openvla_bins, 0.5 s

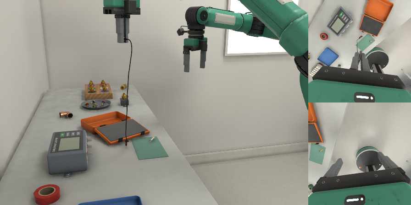R 172 -149 1219, 1 96 28, 65 -22 73, 110. L -97 -198 899, -1 96 28, 66 -20 72, 8. Camera 441, 0 -96 -28

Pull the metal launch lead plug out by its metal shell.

128 128 128 128 128 128 255 128 120 128 128 135 130 0
